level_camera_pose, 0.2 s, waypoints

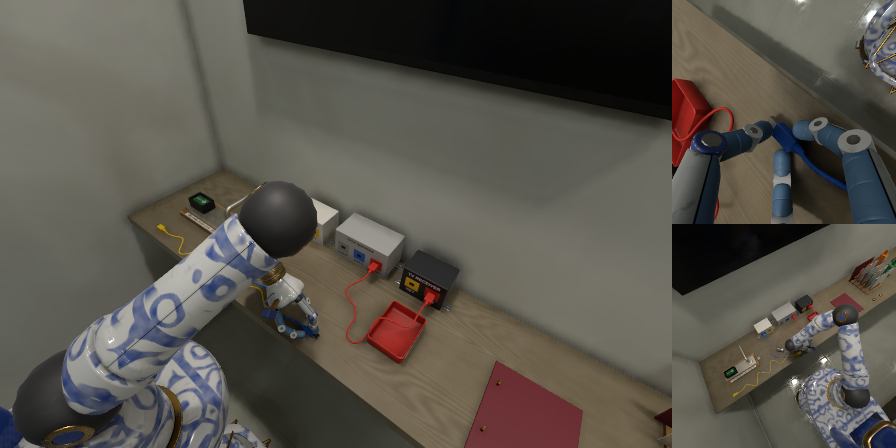R -51 687 416, 50 79 -36, -64 61 46, 24, tips 0 -21 147, 18 8 145, -18 8 145. Base. Camera 705, 2 65 76, 100 -2 0
R487672354550579464436561546024t500500500i500500500m500500500 B500500500

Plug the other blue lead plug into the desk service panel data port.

R488672354550579464436561546018t500506499i497501501m503500501
